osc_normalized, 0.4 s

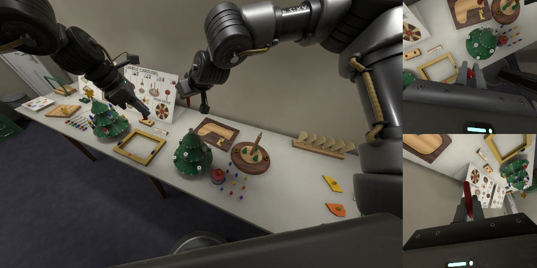R 593 -25 327, 64 29 -71, -41 91 0, 13. L 525 121 323, 13 -40 -91, -95 -32 1, 13. Base. Camera 129 -12 607, 67 -10 -74, -15 -99 0

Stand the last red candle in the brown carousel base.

[0.000, 0.000, 0.000, 0.000, 0.000, 0.000, 0.99, 0.000, 0.000, 0.000, 0.000, 0.000, 0.000, 1.00, 0.000, 0.000, -0.379]
